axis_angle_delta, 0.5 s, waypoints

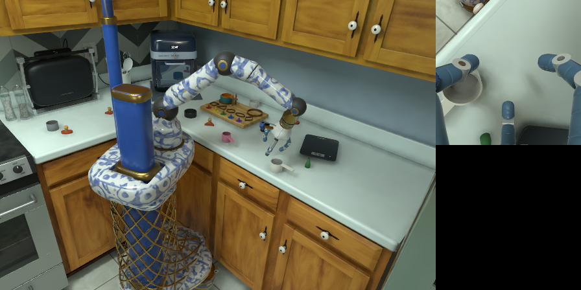R 196 -457 85, 20 34 -92, 98 -8 19, 77, tips 0 -46 146, 40 24 147, -41 23 146. Base. Camera -1049 -700 795, 81 32 -50, 40 -92 4

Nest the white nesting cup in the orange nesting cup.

position: -3.2 -2.7 -0.4; rotation: 0.37 -0.46 0.81 1.3; thumb: 0.0 0.0 0.0; index: 0.1 0.0 0.0; middle: 0.0 0.0 0.0
base: 0.0 0.0 0.0
